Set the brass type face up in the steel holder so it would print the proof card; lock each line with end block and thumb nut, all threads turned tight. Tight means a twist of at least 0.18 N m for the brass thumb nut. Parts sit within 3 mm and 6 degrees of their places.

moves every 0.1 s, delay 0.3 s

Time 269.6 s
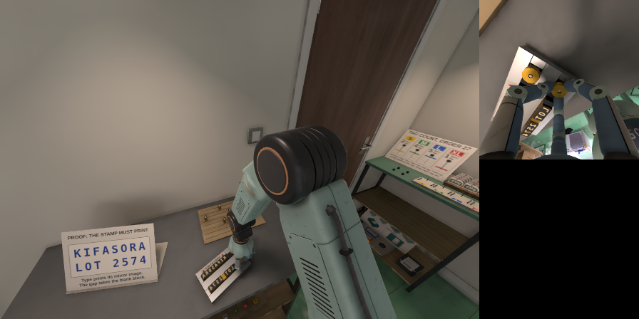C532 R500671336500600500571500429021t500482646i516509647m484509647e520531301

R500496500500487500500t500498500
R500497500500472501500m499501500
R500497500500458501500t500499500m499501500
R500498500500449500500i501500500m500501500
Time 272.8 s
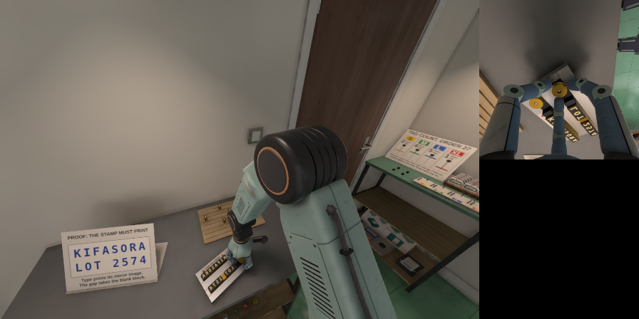C532 R500671336500600500463500407029t500478646i519511647m480511646e520531301

hold
Rt500504500i495497500m504498500
Rt500504500i499500499m504498500
Rt500501499i497498498m502499499
Rt500505498i491495496m507496496
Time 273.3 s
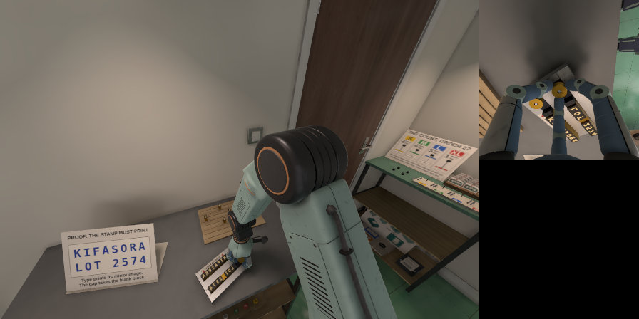C532 R500671336500600500462500407022t500481646i517509647m484509647e520531301

Rt500507497i488493495m510494495
Ri489494495m509495495
R500500500501503500500
R500500500501507500500i490495495
R500500500500518500500
R500500501499533500500
R500500501500544500500
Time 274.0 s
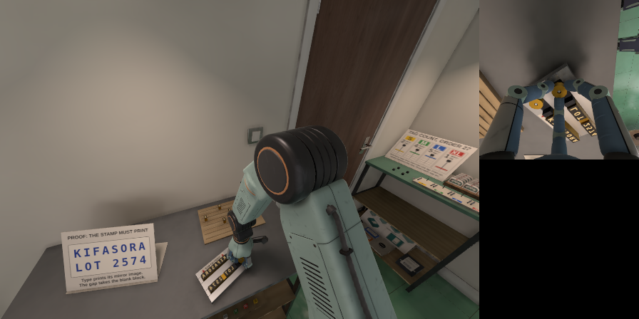C532 R500671336500600501458500409020t500482646i516508647m485509646e520531301

R500500500500550499500
R500500500500551499500t500507497i487494494m510492495
R500500500500551500500t500509496i485494493m511492494
R500500500500552500500m512492493
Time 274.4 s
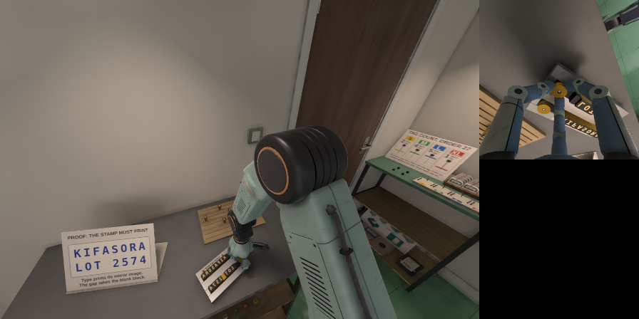C532 R500671336500600500419500441020t500483646i517508647m485510646e520531301

R500500500500552500500
R500500500500552500500
R501500500500552500500t500506497i489498496m508494496
R501500500500552499500i489499496
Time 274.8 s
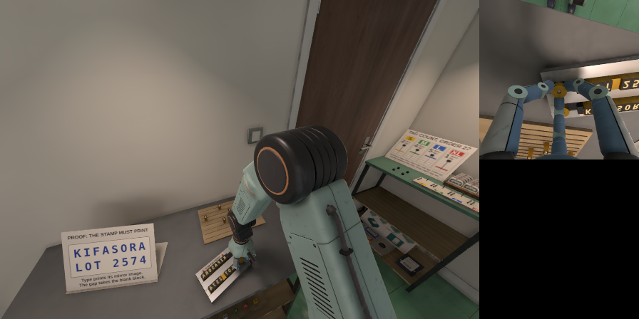C532 R500671336500600500401500513019t500483646i516508646m485509646e520531301

R500500500500553499500i488498495m508493496
R500500500500552499500t500507496i487495493m510492494
R501500500500551500500t500509496i486494493m512492494
R501500500500552500500i486494493m513492493
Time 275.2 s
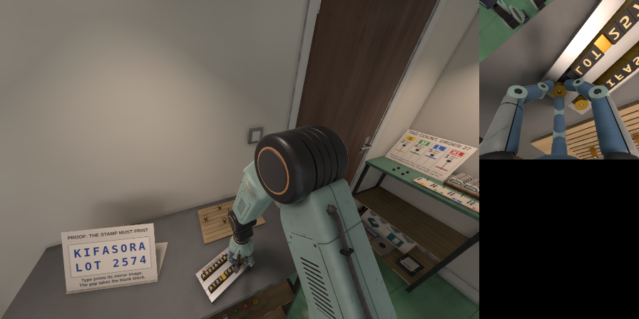C532 R500671336500600500439500579020t500483646i516509647m485509646e520531301

R501500500500551499500
R501500500500551499500
R501500500500552500500
R501500499500551500500
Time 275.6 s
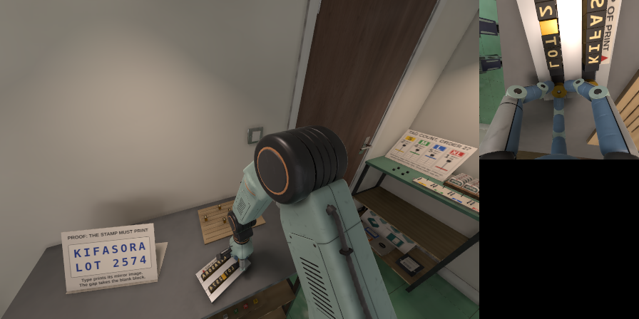C532 R500672336500600500520500598019t500482646i516508646m485508646e520532301

R500500499500551499500
R500500499500552499500
R500500499500552500500
R500500500500552500500
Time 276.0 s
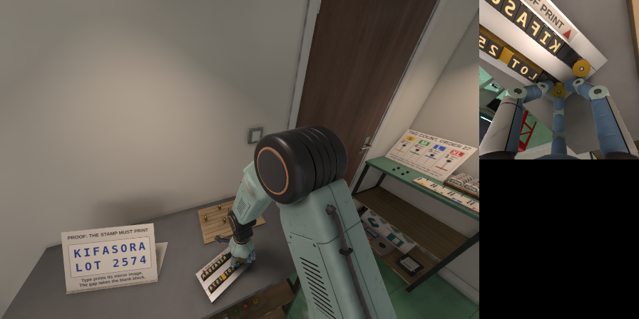C532 R500672336500600500583500556019t500482646i516508646m485508646e520532301

R500500500500553500500
R500499500500550499500
R500499500500549499500
R500500500500539500500
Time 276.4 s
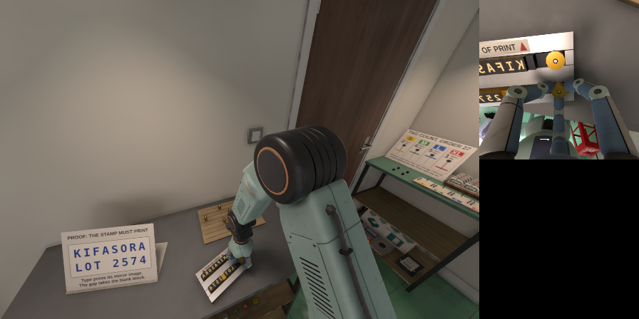C532 R500672336500600500600500492019t500482646i516508646m485508646e520532301

R500500500500525500500
R500500500500513500500t500508496i488496494m511494494
Rt500506497i490497496m509495496
hold
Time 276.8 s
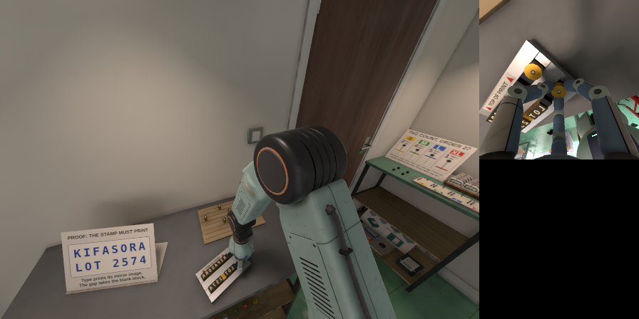C532 R500672336500600500573500432019t500482646i516508646m484508646e520532301

hold
R500498500t500503499i495498498m505497498
Rt500501500i500499500m501500500
R500497500t500498500i502501500m498501500
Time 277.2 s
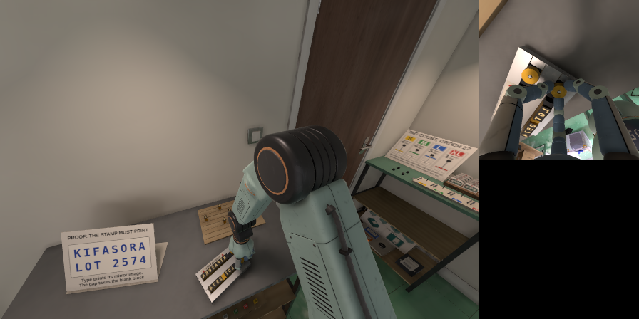C532 R500672336500600500571500429020t500482646i516509646m484509646e520532301

R500496500500499500500t500497499i502502499m498501499
R500496500500495500500m498501499
R500496500500488500500t500499500i502501500
R500497500500473500500t500499501
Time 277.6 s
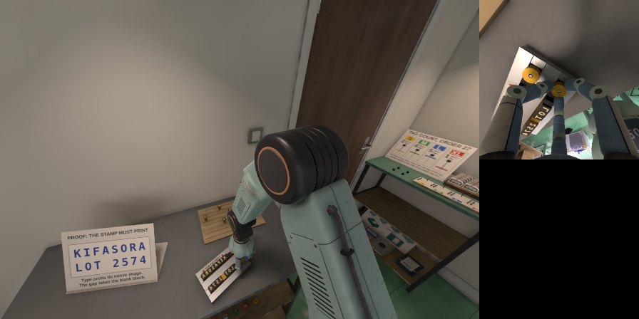C532 R500671336500600500571500430024t500480646i518509647m482510647e520531300

R500497500500457500500t500499501i501501501m499501501
R500499500500449500500i501501500
R500500500500447501500t500499500
R500500500500444501500
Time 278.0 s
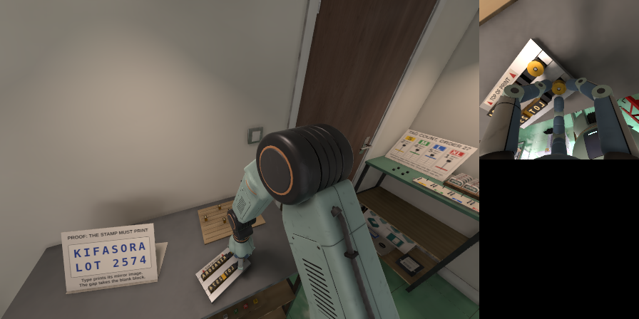C532 R500669336500600500596500471028t500478646i519511647m481511647e521530299

R500500500500444500500
R500500500500444500500
R500500500500444500500
R500500500500445500500
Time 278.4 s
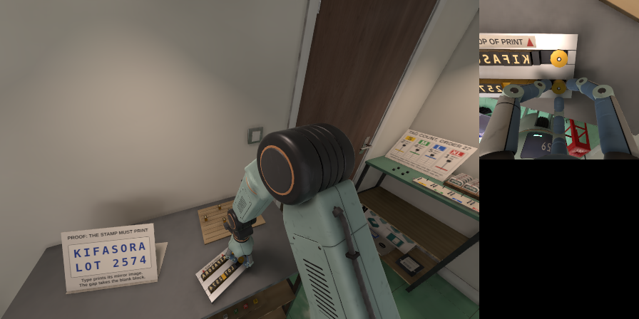C532 R500669336500600500586500550029t500477646i520511646m480511647e521530299

R500500500500444500500
R500500500500444501500
R500500500499445501500
R500500500500445500500
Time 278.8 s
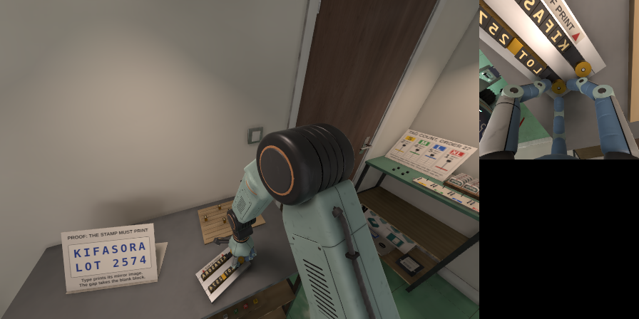C532 R500669336500600500531500595029t500477646i520511646m480511647e521530299

R500500500500444500500
R500500500500445500500
R500500500500444500500
R500500500500444500500
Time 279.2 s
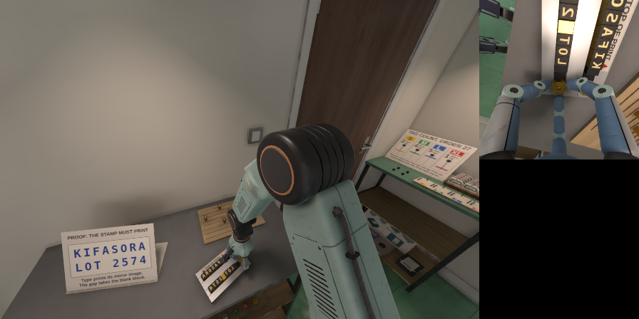C532 R500669336500600500451500587029t500477646i520511646m480511647e521530299

R500500500500445500500
R500500500500444500500
R500500500500444500500
R500500500500444500500
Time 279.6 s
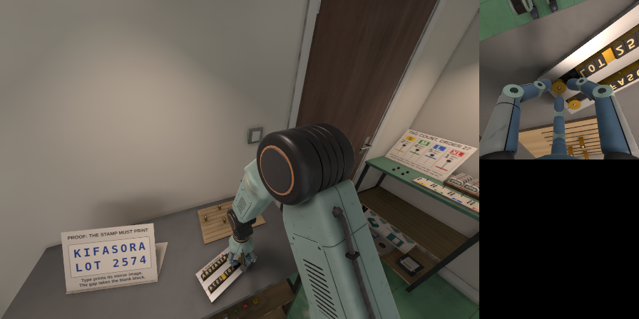C532 R500669336500600500403500523029t500477646i520511646m480511647e521530299

R500501500500445500500
R500504500500447500500
R500506500500451500500
R500505500500466500500
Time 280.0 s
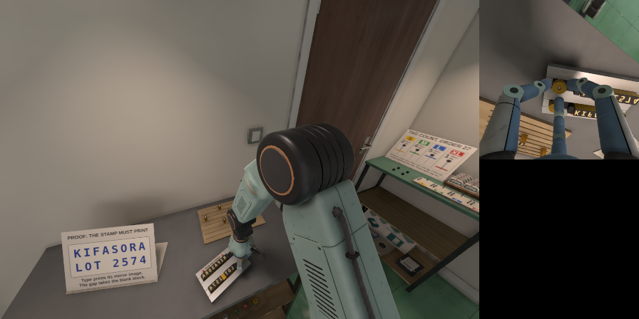C532 R500669336500600500417500444029t500477646i520511646m480511647e521530299

R500504500500480500500
R500502500500491500500
hold
hold
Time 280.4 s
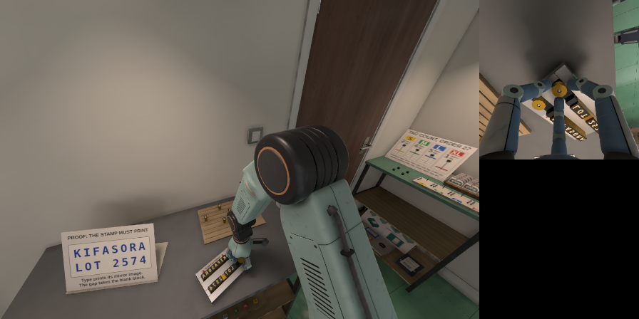C532 R500672336500600500459500409029t500477646i520511646m480511647e520531301

hold
Rt500504500i496498500m505497499
hold
Rt500504500i496498500m505497500
Rt500504500i496498500m500501500
Rt500502500i500501500
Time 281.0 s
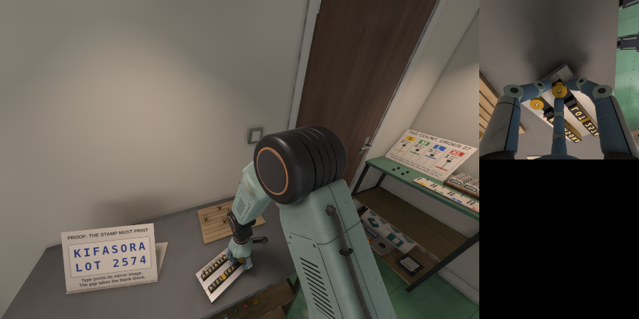C532 R500671336500600500459500409025t500479646i518510646m482510647e520531301

Rt500503499i495497498m506496497
Rt500506497i491494495m512493495
Rm510494495
R500500500500502500500t500506497i490495495m511494495
R500500500500507500500m510495495
R500500500500520500500
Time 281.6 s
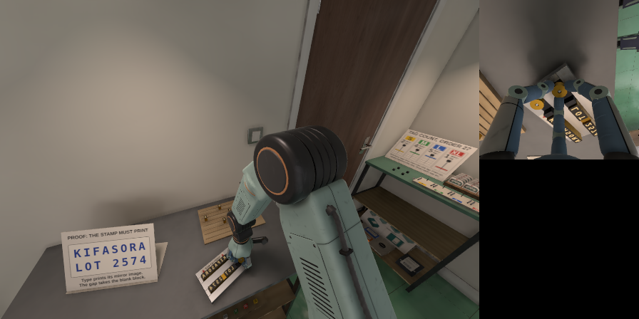C532 R500671336500600500459500409020t500482646i516509646m484509646e520531301

R500500500500536500500
R500500500500547500500
R500500500500553500500
R500500500500554500500t500508496i488495494m511494494
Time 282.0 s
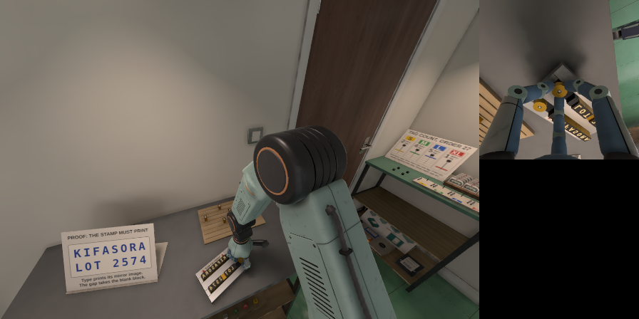C532 R500672336500600500434500425020t500482646i516509646m485509646e520532301

R500500500500555500500t500509496i487494494m512493494
R500500500500556500500t500510496i486494493m513493494
R500500500500556500500
R500500500500555500500t500508496i488496494m510493494
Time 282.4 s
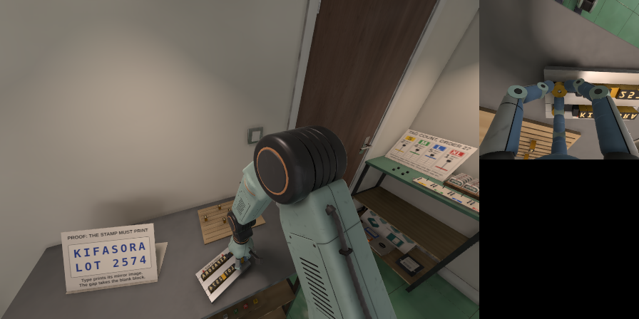C532 R500672336500600500400500495019t500482646i516508646m485509646e520532301

R500500500500556499500t500507496i489497495m509494495
R499500500500555499500t500506497i490497496m508494496
R499500499500556500500t500507497i488496495m509494496
R500500500500556500500t500509496i487495494m511494494
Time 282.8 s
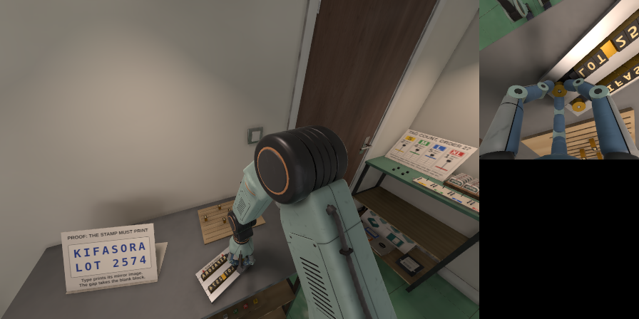C532 R500672336500600500429500570019t500482646i516508646m485509646e520532301

R500500500500556500500t500510495i487494493m514493493
R499500500500556500500
R499499500500556500500m513493493
R499499500500555499500
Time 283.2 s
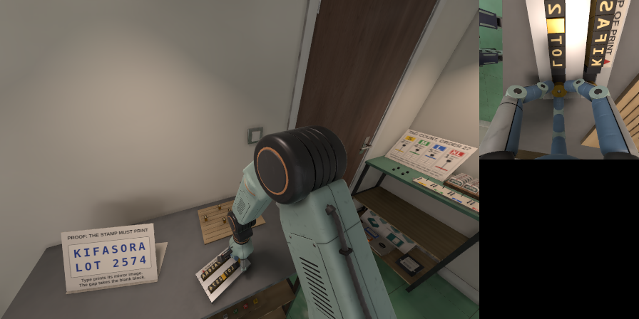C532 R500672336500600500515500599019t500482646i515509646m485508646e520532301

R499500500500556499500
R500500500500556500500
R500499501500555500500
R500499501500555500500
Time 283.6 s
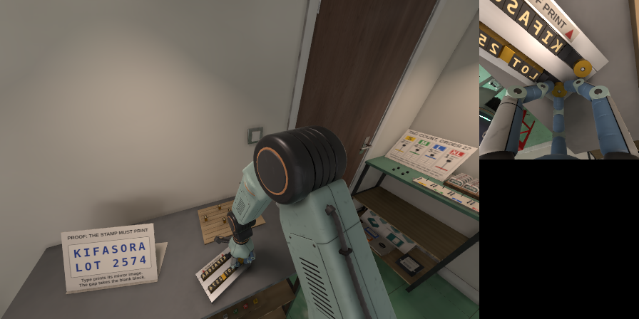C532 R500672336500600500577500564019t500483645i515509646m485508646e520532301

R500499501501557500500
R500499501501555499500
R500499501500551499500
R500499501500543500500
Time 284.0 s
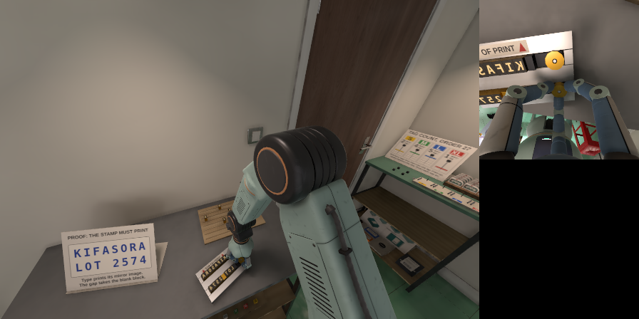C532 R500672336500600500599500486019t500482645i515509646m484508646e520532301

R500499501500527500500
R500499500500513500500
R500499500500505500500
Rt500507497i488495494m511494494
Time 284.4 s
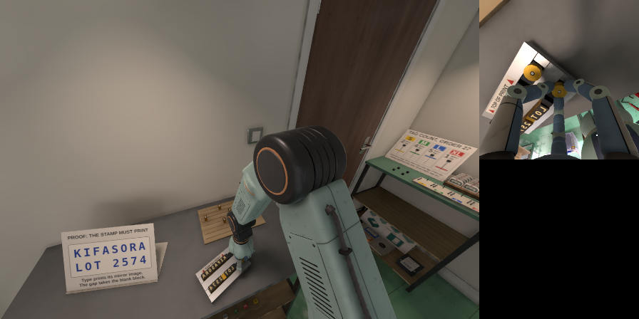C532 R500672336500600500574500432019t500483645i515509646m484508646e520532301

Ri490496495m510495495
Ri488495494m511494494
Rt500504498i494497497m506497497
R500498501t500500499i499500500m500499500
R500497501t500498500i502501500m498501500
R501496500t500497500i502501500m498501500
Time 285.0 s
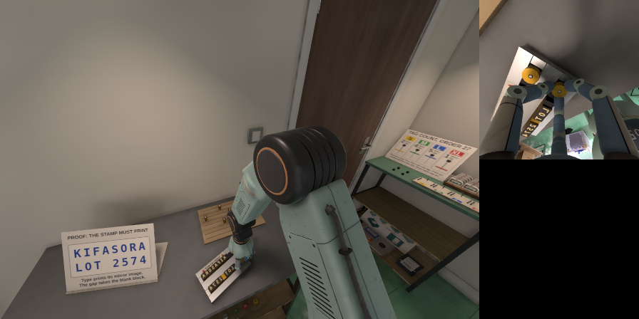C532 R500672336500600500571500429020t500482646i516509646m484509646e520532301

R501496500500497500500
R500496500500493500500t500499500
R500497500500481500500m499501500
R500497499500466500500t500499501i501501500
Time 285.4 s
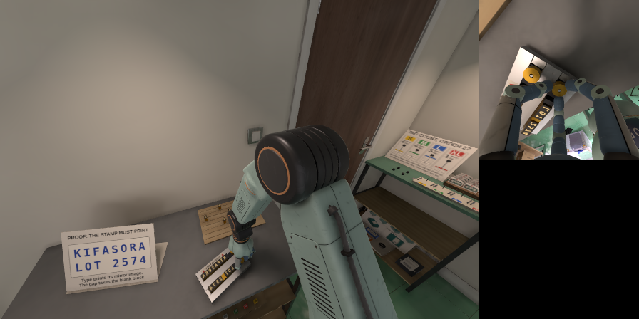C532 R500670337500600500573500432025t500479646i518510646m482510647e520531300

R500498499500454500500m499501500
R500499500500450500500t500499501i501501500
R500500500500447501500t500499500
R500500500500446501500
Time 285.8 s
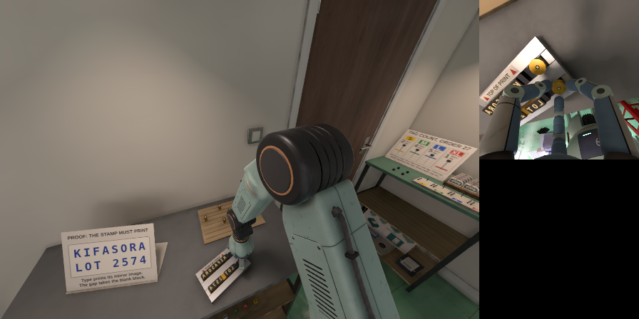C532 R500669336500600500595500469027t500478646i519511646m481511647e521530299

R500501500500446500500
R500501500500446500500
R500502500500448500500
R500504501500450500500
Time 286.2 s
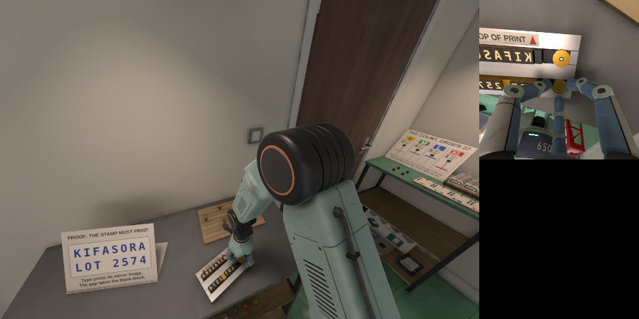C532 R500669336500600500589500546029t500477646i519511646m481511647e521530299

R500506500500459500500
R500505500500474500500
R500503500500487500500
hold
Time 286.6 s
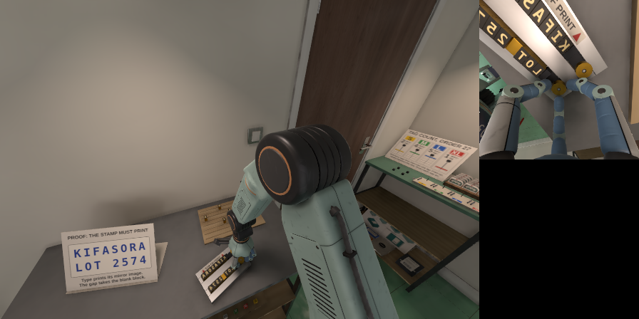C532 R500671336500600500533500594029t500477646i519511646m481511647e520531300

hold
R500500500499500500500
hold
R500500500500500500500
